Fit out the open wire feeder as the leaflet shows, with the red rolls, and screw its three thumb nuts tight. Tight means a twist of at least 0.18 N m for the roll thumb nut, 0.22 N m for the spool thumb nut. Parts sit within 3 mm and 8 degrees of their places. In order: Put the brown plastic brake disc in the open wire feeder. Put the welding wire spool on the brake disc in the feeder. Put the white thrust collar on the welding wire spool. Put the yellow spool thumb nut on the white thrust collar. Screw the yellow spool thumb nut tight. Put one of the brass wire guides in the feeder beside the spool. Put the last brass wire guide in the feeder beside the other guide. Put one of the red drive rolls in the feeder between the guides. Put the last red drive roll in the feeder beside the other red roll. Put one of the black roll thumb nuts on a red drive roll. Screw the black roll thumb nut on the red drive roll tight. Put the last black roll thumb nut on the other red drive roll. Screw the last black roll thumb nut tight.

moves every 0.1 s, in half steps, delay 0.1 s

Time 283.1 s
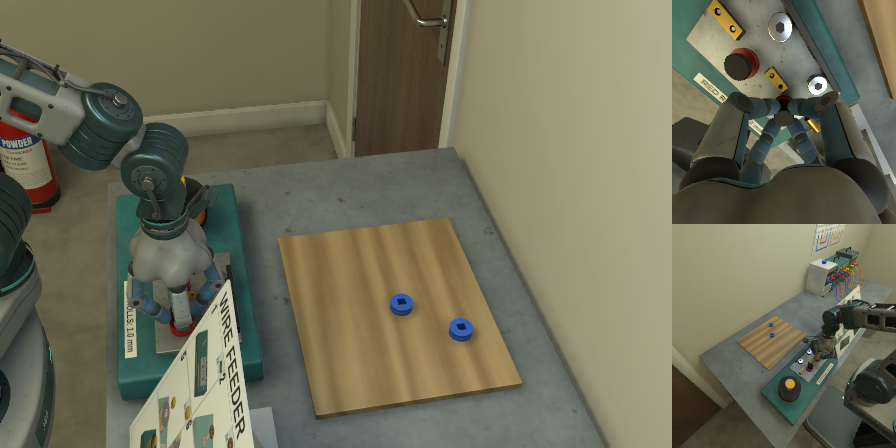C542 R451712438500600500512500401021t500479657i521500657m500519658r480500657e390610441

R500502500500608500500i484499492m499481491r517499492
R500502500500608500500i484499492m499481490
R500502500501608498500i484499492m499481490r517499491
R500502500500608500500i484499492m499481490r517499491
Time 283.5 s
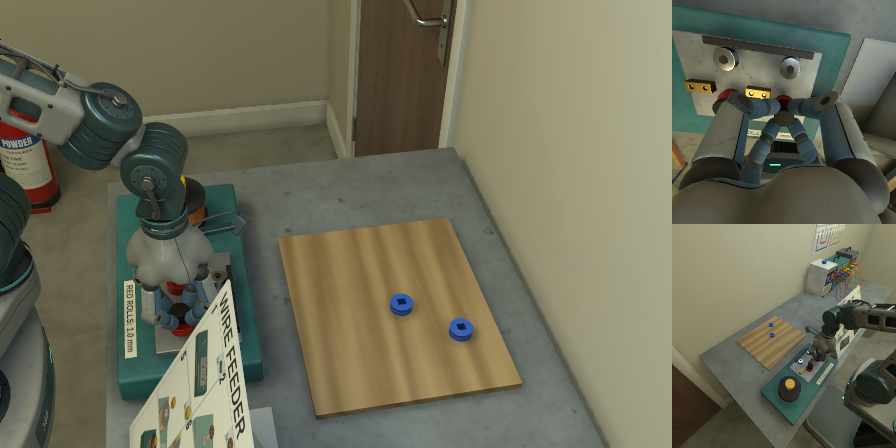C542 R451712438500600500432500427021t500480657i521500657m500519658r480500657e390610441

R500502500500606500500i484499492m499481490r517499491
R500500500500598500500i484499492m499481490r517499492
R500500500500564500500i484499492m499481490r517499492
R500502500500526500500i484499492m499481490r517499492
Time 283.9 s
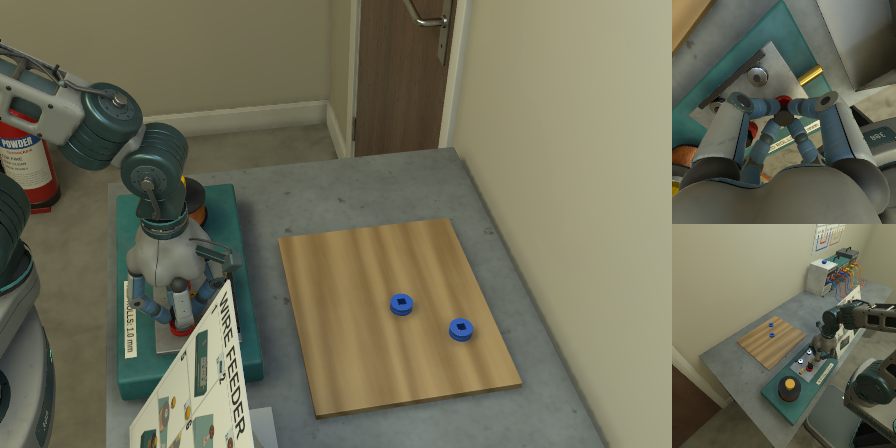C542 R451712438500600500402500480021t500479657i521500657m500519658r480500657e390610441

Ri484499492m499481490r517499492
Ri486499493m499483491r515499492
Ri484499492m499481490r517499491
Rt500506497i492500496m499490495r509499496
R500500500498502499500t500499500i499500500m500499500r500500501
R501500498498500499500t500498500i502500500m500502500r498500500
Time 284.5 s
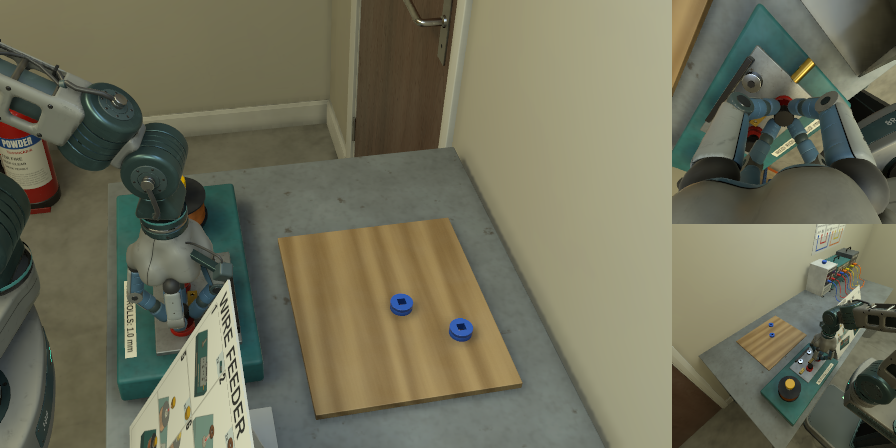C542 R451712438500600500401500485022t500479657i521500657m500520658r480500657e390610441

R501502498500496500500t500496500i504500500m500504500r496500500
R502502499500470500500t500495499i506500499m500507499r494500499
R502500499500430500500t500496500i505500500r494500499
R500500500500400500500i502500501m500504500r497500500
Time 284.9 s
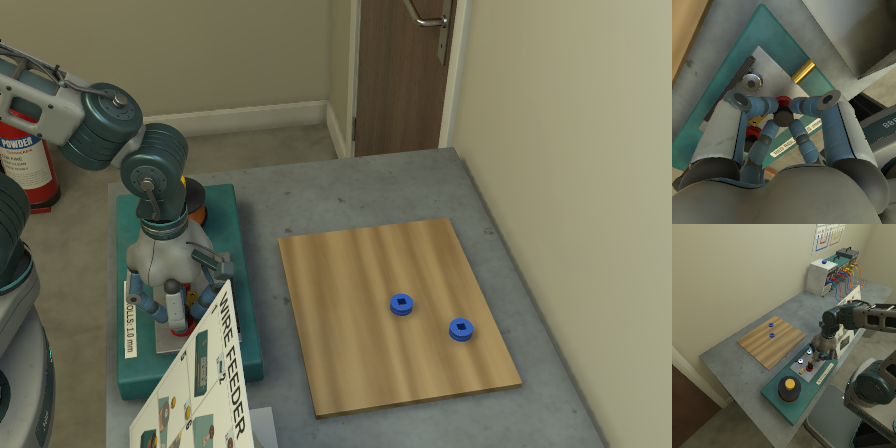C542 R452713438500600500404500471031t500474657i525500657m500525658r475500657e390610441

R500500500500392500500i500500501m500501500
R500500500500390500500
R500500500500390500500
R500500500500390500500
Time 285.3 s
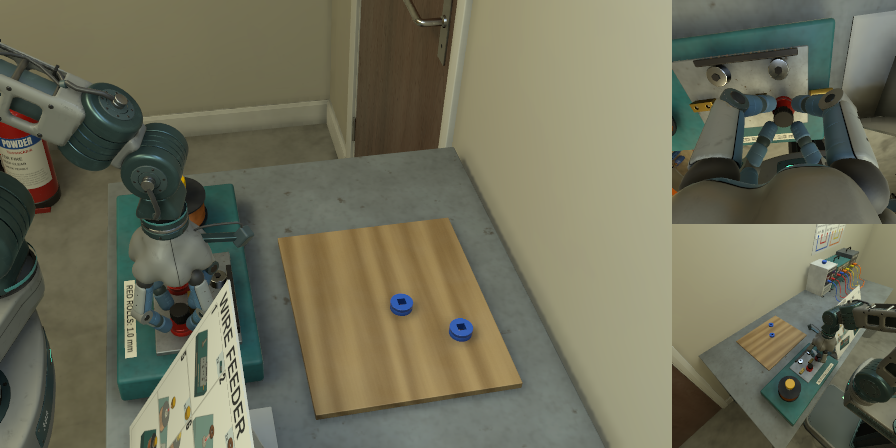C542 R452712438500600500453500412035t500473658i527500658m500527658r473500658e390610440

R501500498500390500500
R501500498500390500500e502500507
R500500500500392500500
R496500501500392500500
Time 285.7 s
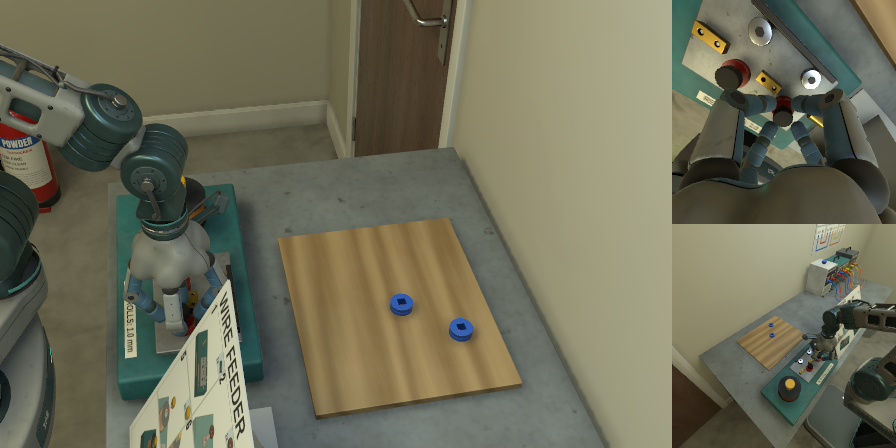C542 R452712438500600500530500405035t500473658i526500658m500527658r473500658e390610441

R502500499500390500500
R502500499500390500500
R500500500498390499500
R500500500498390499500
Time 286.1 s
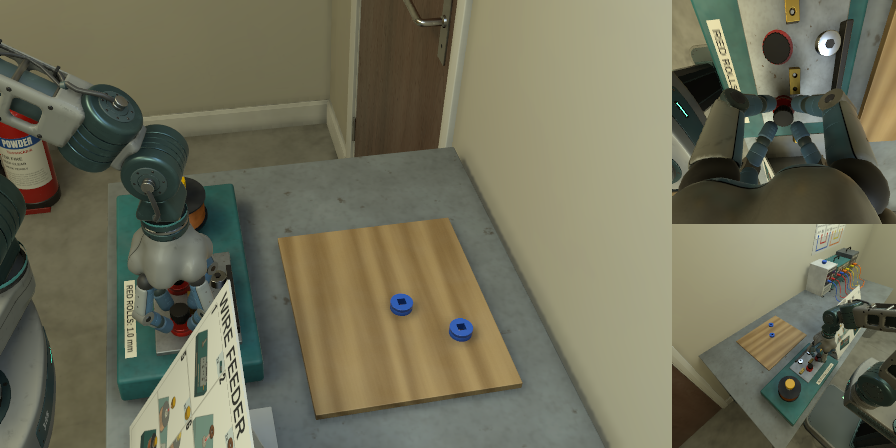C542 R452712438500600501589500454035t500473658i526500658m500527658r473500658e390610441

R500500500499390502500
R500500500499392502500
R500500500500392500500
R500500500500390500500
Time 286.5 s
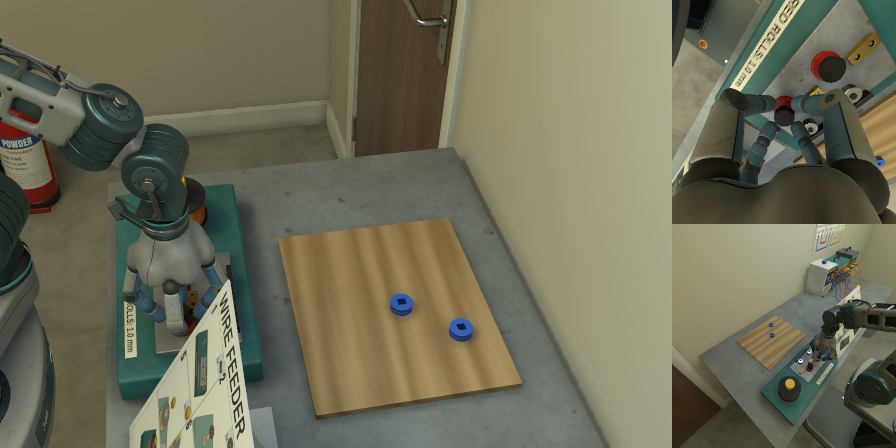C542 R452712438500600500595500532035t500473658i526500658m500527658r473500658e390610441

R500500500500390500500
R500500500500390500500
R500500500500390500500
R500500500498392499500t500505500i495500500m500494500r505500500
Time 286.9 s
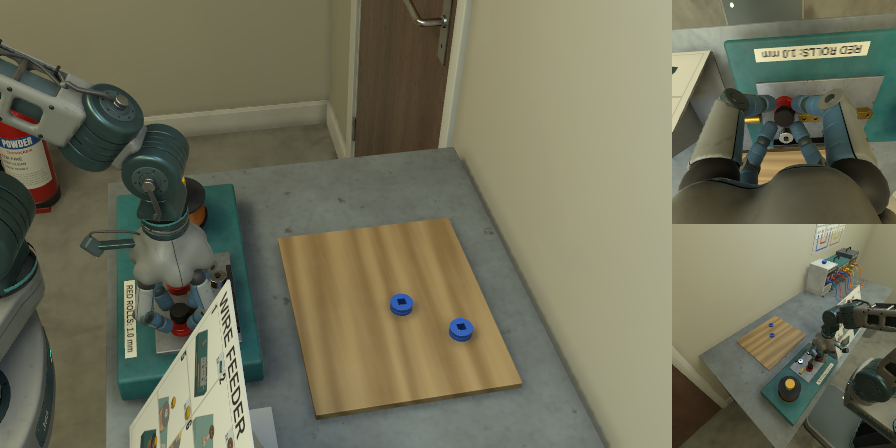C542 R452712438500600500543500590035t500473658i526500658m500527658r473500658e390610440

R500500500498392499500
R500500500500414500500t500505500i495500500r505500500
R501500498500456500500t500505500i495500500m500494500r505500500
R501500498500512500500t500505500i494500500m500494500r505500500
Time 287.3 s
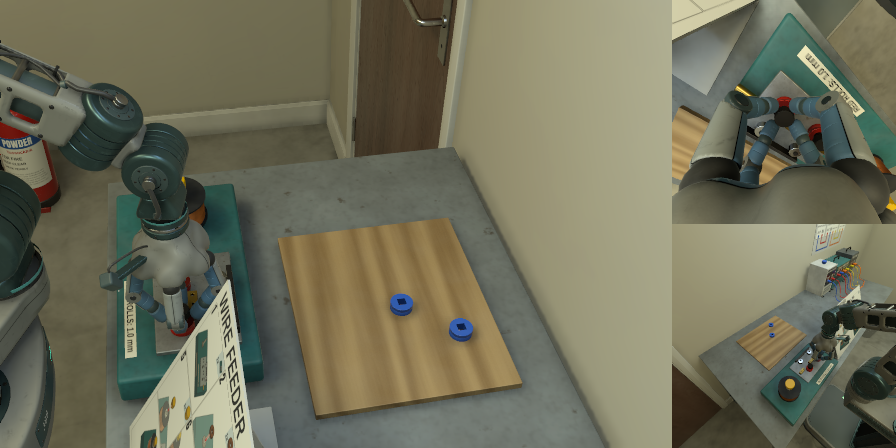C542 R452713438500600500478500598025t500478658i522500658m500522658r478500658e390610440

R500500500500566500500t500503500i499500500m500499500r503500500
R500500500500598500500t500504498i493500497m500492496r507500497
R500502500500610500500t500508495i486500492m500486492r513500493
R500502500500612500500t500511493i481500489m500481489r518500490
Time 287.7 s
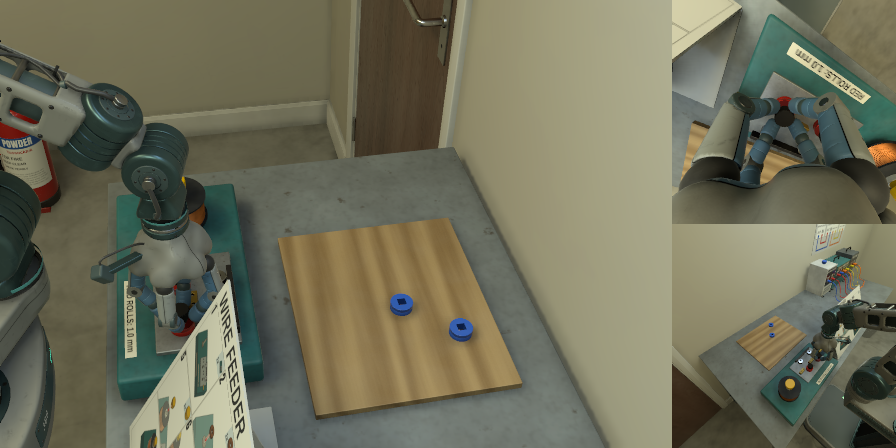C542 R452712438500600500526500597023t500480658i521500658m500521658r479500658e390610440

R500500500500610500500t500511494i482500491m500482491r517500491
R500498500500610500500
R500498500500610500500r516500492
R501498498502610501500
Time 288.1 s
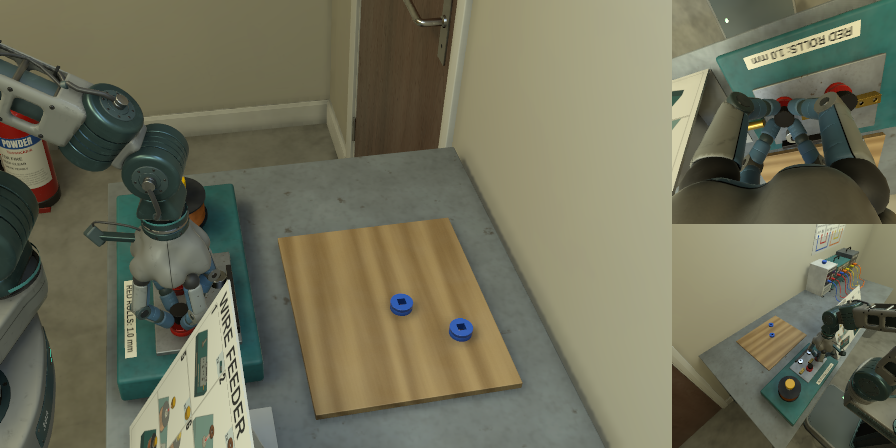C542 R452713438500600500588500548021t500480657i520500657m500520657r480500657e390610440

R501498498502610501500
R500498500500610500500
R500498500500610500500
R501498498501610498500
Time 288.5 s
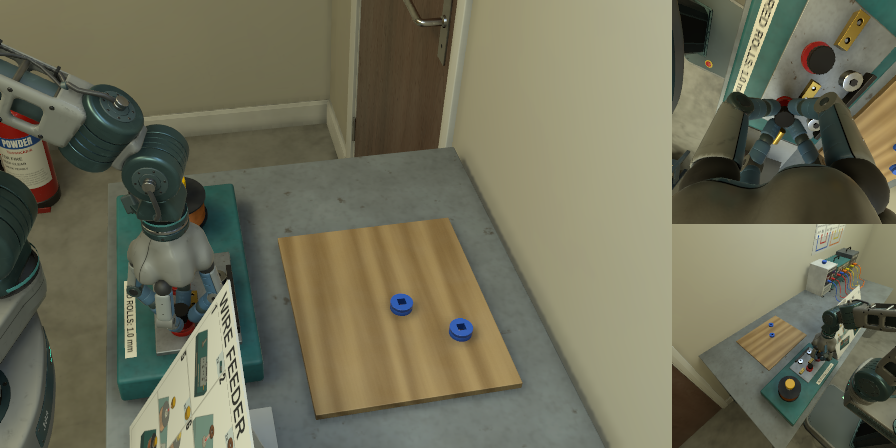C542 R451713438500600500596500471021t500480657i520500657m500520658r480500657e390610440

R502498499500610500500
R502498499500610500500
R502498499500610500500
R501498498501610498500
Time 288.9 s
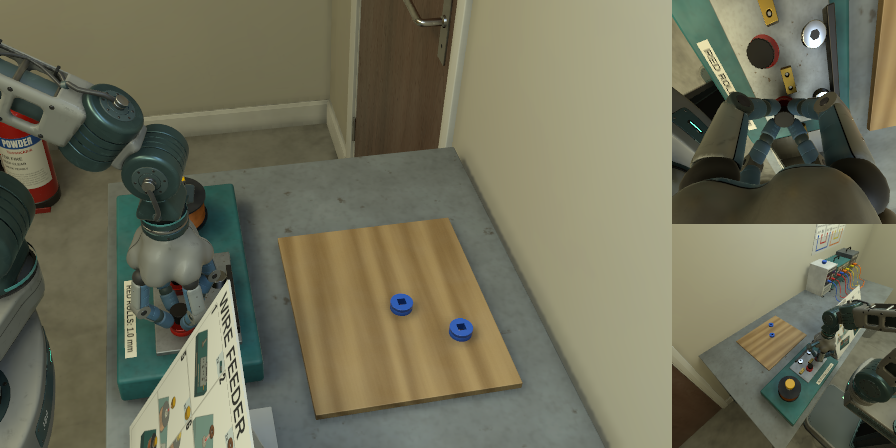C542 R451713438500600500546500411021t500480657i520500657m500520657r480500657e390610440

R501500498501610498500
R501500498500610500500
R501498498500610500500
R501498498500610500500
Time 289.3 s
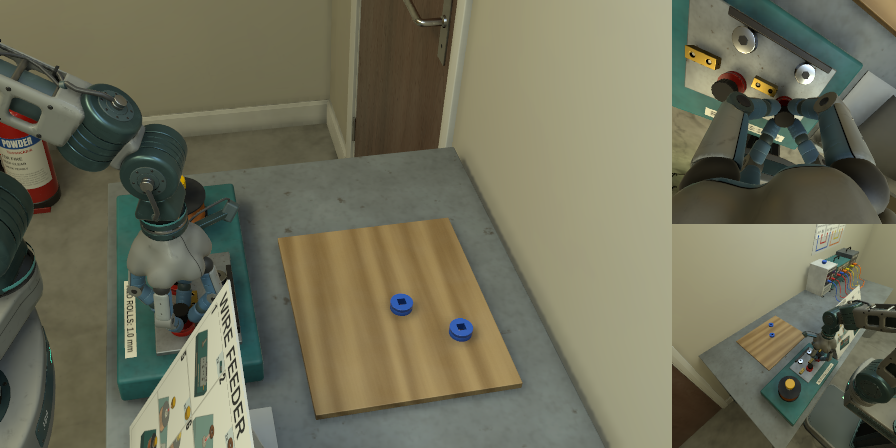C542 R451713438500600500469500405021t500480657i520500657m500520657r480500657e390610441

R501500498500612500500
R501500498500612500500
R501498498500610500500
R501500498500586500500
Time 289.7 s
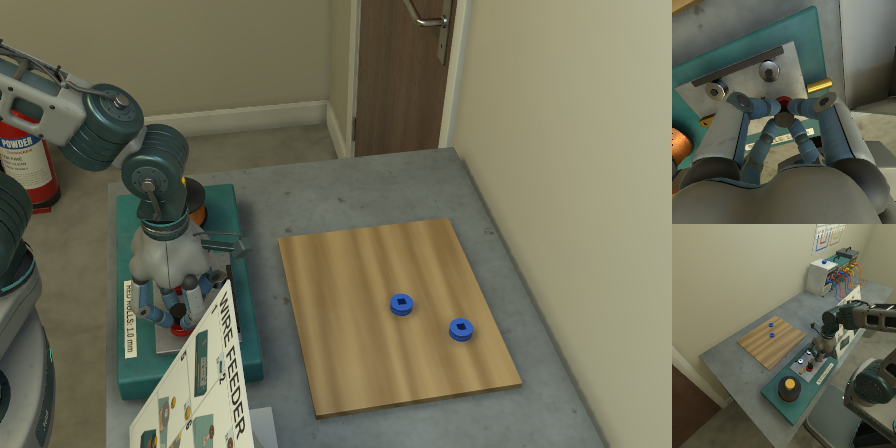C542 R452713438500600500410500456021t500480657i520500657m500520658r480500657e391610441

R501500498500544500500
hold
hold
hold
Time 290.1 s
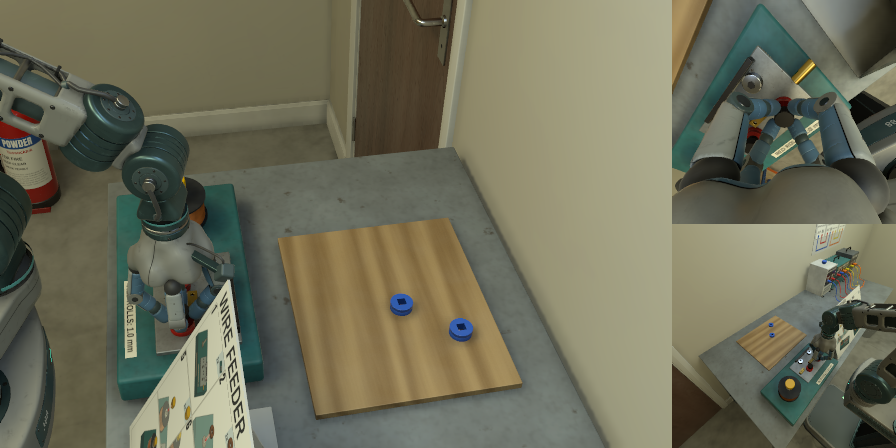C542 R452713438500600500401500484021t500480657i520500657m500520658r480500657e391610441

R501498498500502500500t500505498i491500496m500491496r509500496
Rt500501500i501500500m500501500r501500500
R501498498498498499500t500498500i502500500m500502500r498500500
R501498498498486499500t500496500i504500500m500504500r496500500
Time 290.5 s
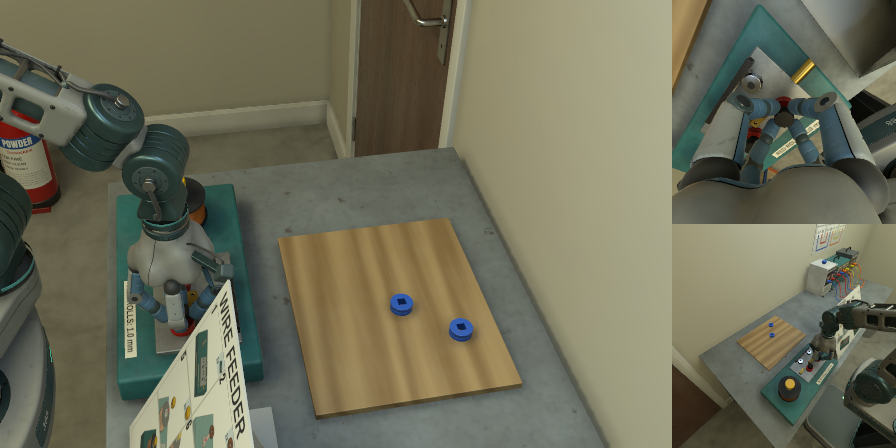C542 R452713438500600500401500485024t500479657i522500658m500522658r479500658e391610441

R501500498500450500500t500495499i504500499m500504499r496500499
R500500500500412500500t500497500i504500500
R498500501500394500500i502500500m500502500
R498500501500390500500i501500500r498500500
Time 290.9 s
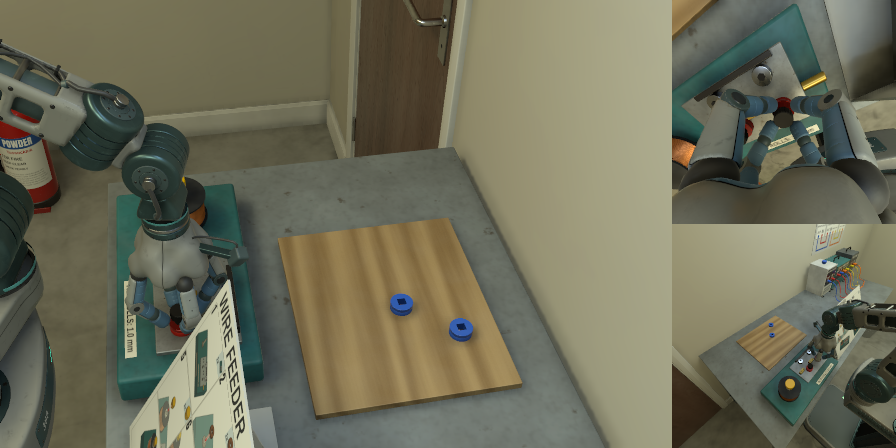C542 R452713438500600499422500437032t500475657i526500657m500526657r475500657e390610440

R500500500500390500500t500499500i501500500
R501500498500392500500
R500500500500392500500e502500507
R500500500500390500500
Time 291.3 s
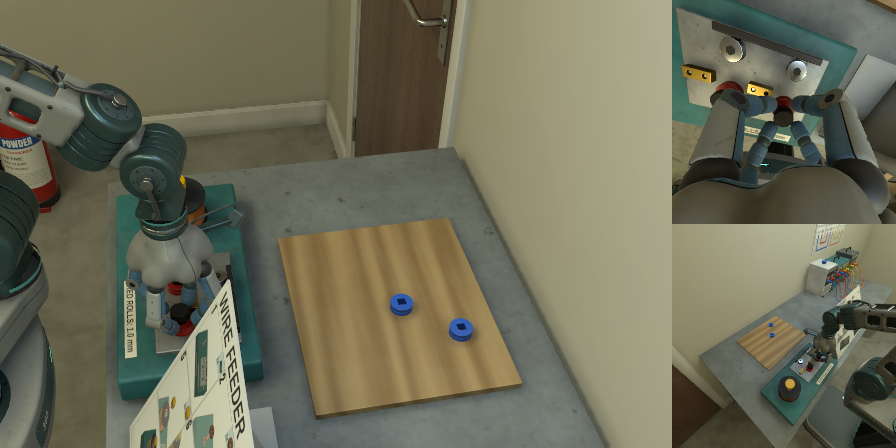C542 R452713438501600500490500400033t500474657i526500657m500526658r473500657e390609441

R496500499499390502500
R502500499500390500500
R502502499500390500500
R500500500500390500500
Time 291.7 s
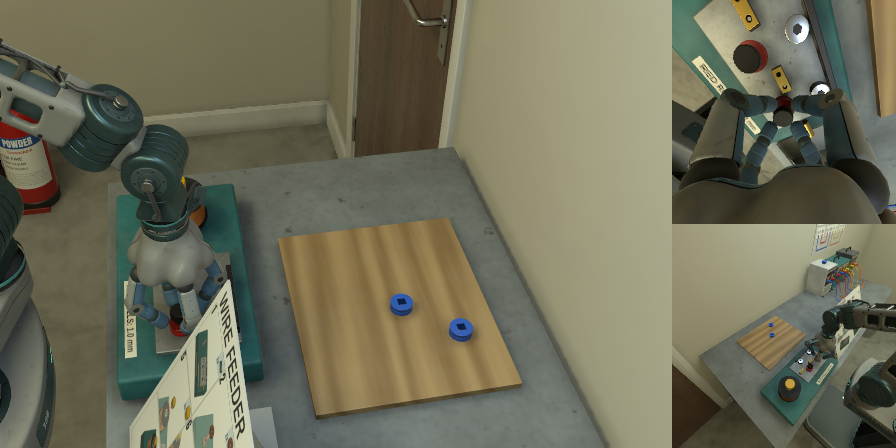C542 R452713438500600501565500424033t500474657i526500657m500526658r473500657e390609441

R500500500500392500500
R500500500500392500500
R500500500498390499500
R500500500498390499500
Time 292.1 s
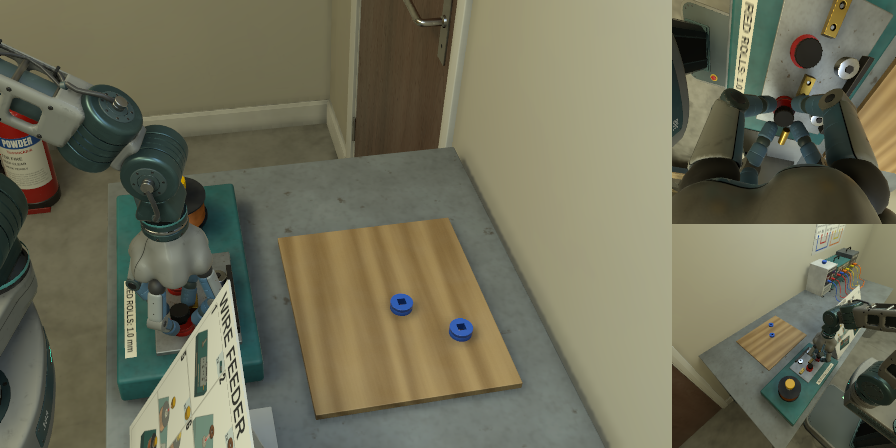C542 R452713438500600500600500493033t500474657i526500657m500526658r473500657e390609441

R500500500499392502500
R500498500499392502500
R500500500500390500500
R500500500500390500500
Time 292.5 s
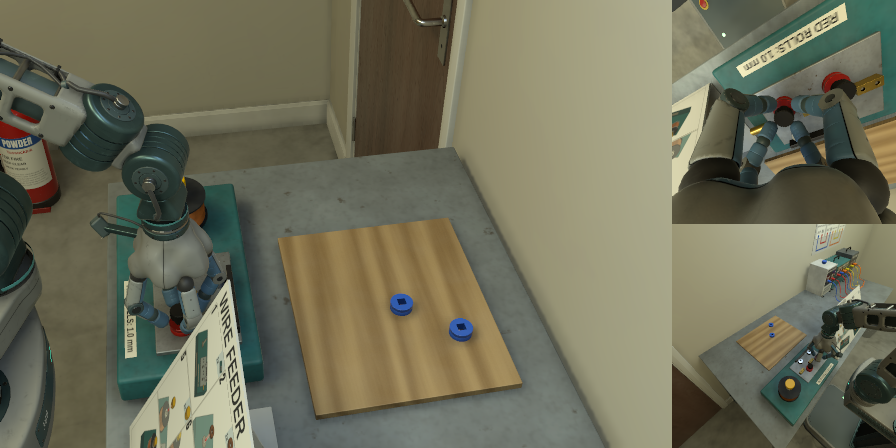C542 R452713438500600500575500566033t500474657i526500657m500526658r473500657e391609440

R500500500500390500500
R501500498500392500500t500504501i495500500m500495500r505500500
R500500500500390500500
R500500500498398499500t500504500i495500500m500494500
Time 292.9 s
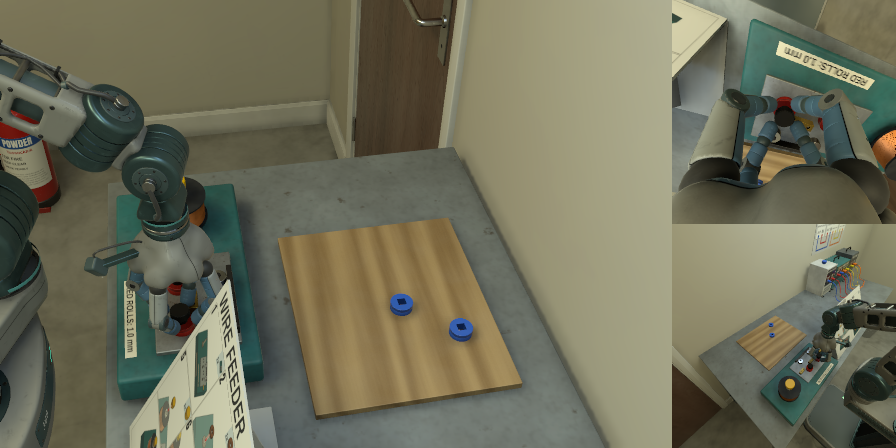C542 R452713438500600500505500600028t500476658i524500657m500523658r476500657e391609440

R500500500498434499500t500506500i495500500m500494500r505500500
R500500500500482500500t500506500i495500500m500499500r505500500
R501500498500540500500t500501500i500500499r502500500
R501500498500586500500t500504497i493500497m500491496r506500497
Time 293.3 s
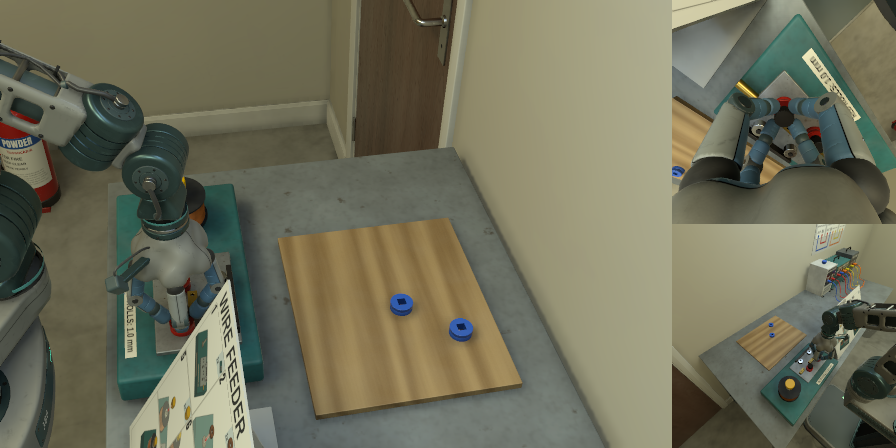C542 R452713438500600500488500599024t500480659i522500658m500522659r479500658e391609440

R500500500500608500500t500508495i487500493m500484492r512500493
R500500500500610500500t500511494i482500491m500480490r517500491
R500500500500610500500
R500498500500610500500r515500492
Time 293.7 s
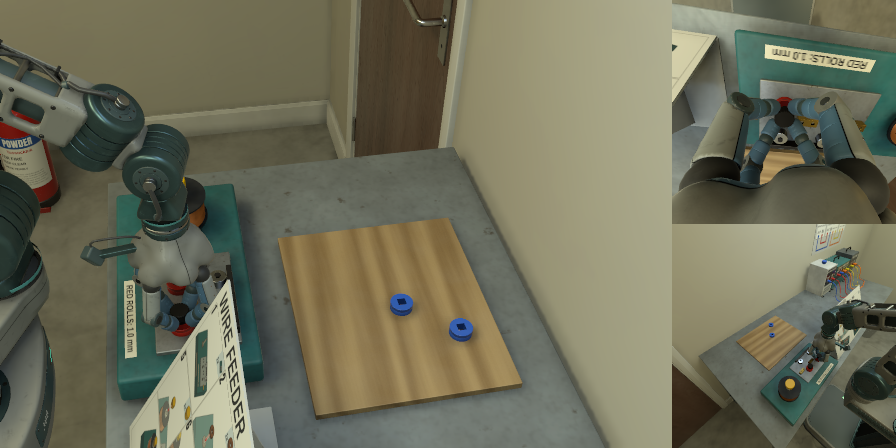C542 R452713438500600500569501572021t500480657i520500657m500520658r480500657e391609440

R500498500500610500500
R500498500501610498500
R500498500501610498500
R500498500500610500500
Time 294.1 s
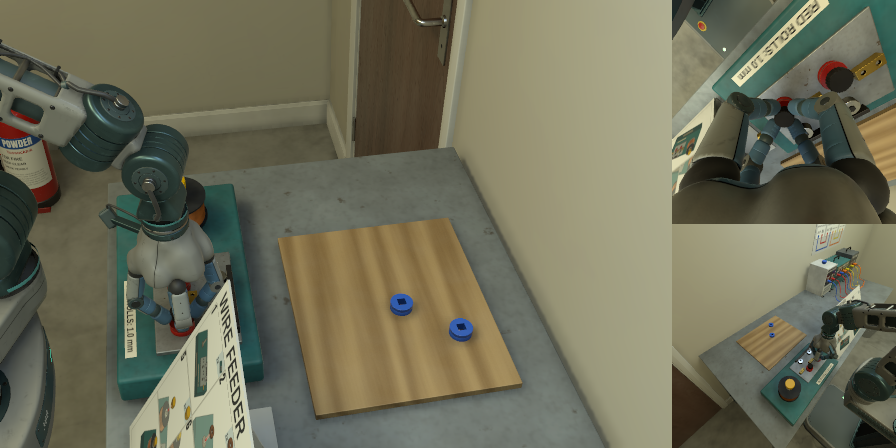C542 R451713438500600500599500511021t500480657i520500657m500520658r480500657e390609440

R502498499502610501500
R502498499500610500500
R501498498501610498500
R501498498501610498500
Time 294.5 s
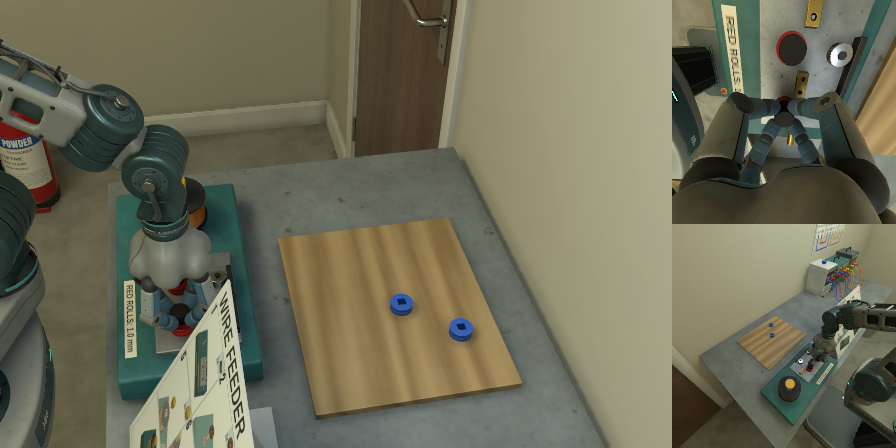C542 R451713438500600500577500436021t500480657i520500657m500520658r480500657e391609440

R501498498500610500500
R502498499500610500500
R502498499500610500500
R501498498501612498500
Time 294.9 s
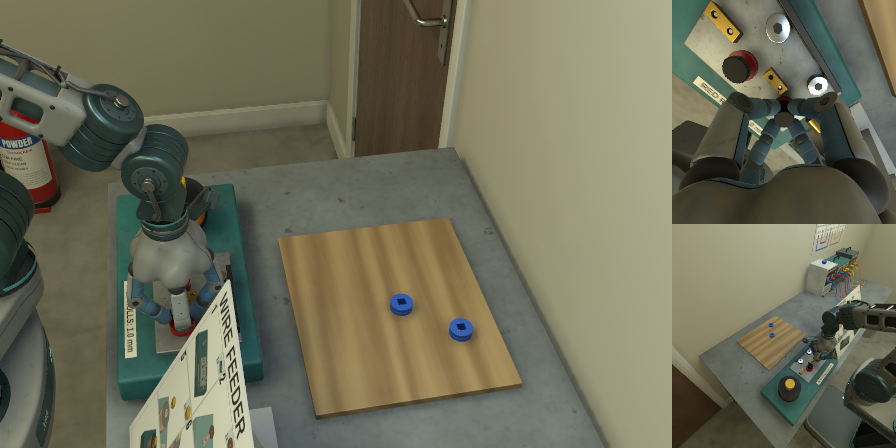C542 R451713438500600500508500400021t500480657i520500657m500520658r480500657e391609440

R501500498500612500500
R501498498500610500500
R501498498500610500500
R501500498500610500500
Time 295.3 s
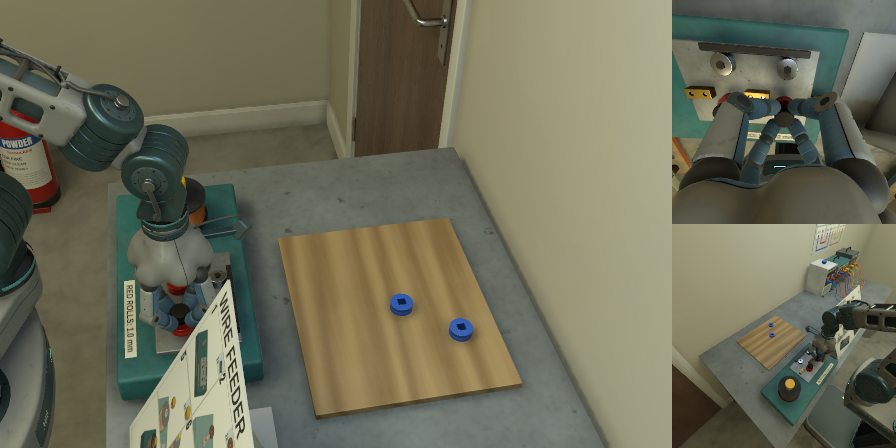C542 R452713438500600500434500425021t500480657i520500657m500520658r480500657e391609441

R501500498500610500500
R501498498500602500500
R501498498500566500500
R501500498500526500500
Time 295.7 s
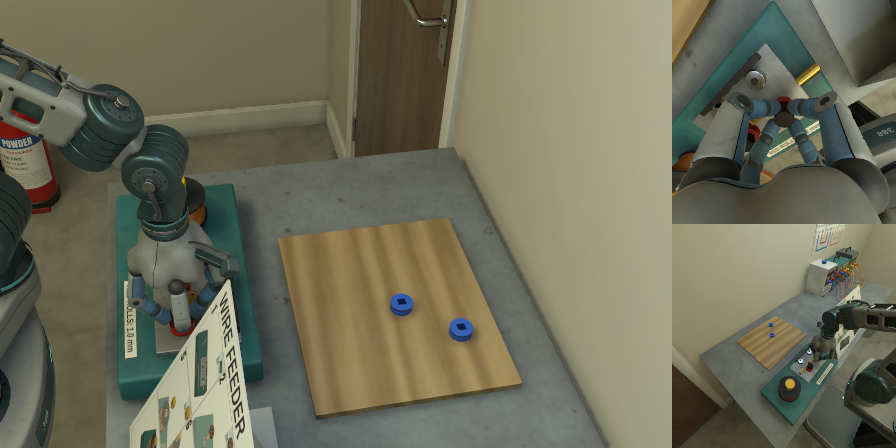C542 R452713438500600500402500482021t500480657i520500657m500520658r480500657e391609441

hold
hold
R501498498500502500500t500507497i488501495m500486494r512501495
Rt500503499i496500498m500495498r504500498
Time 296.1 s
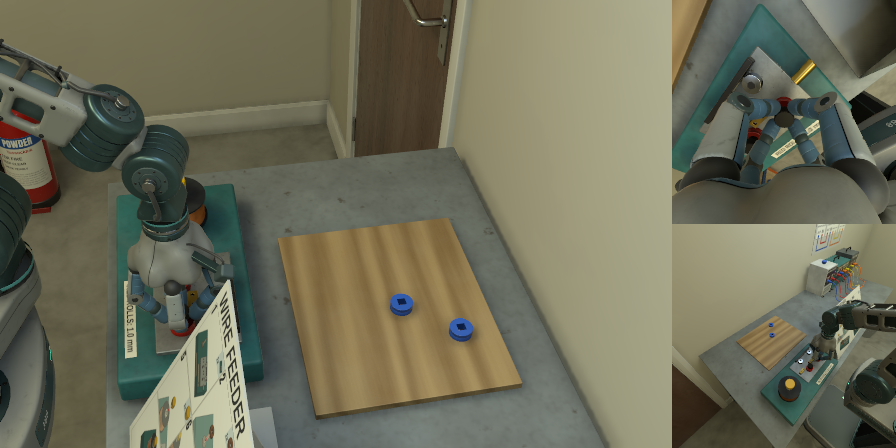C542 R452713438500600500401500485021t500480657i520500657m500520658r480500657e391609441

R501498498500498500500t500499500i501500500m500501500r499500500
R501498498498486499500t500497500i503500500m500503500r497500500
R501498498498450499500t500495500i505500500m500504500r496500500
R500500500500412500500
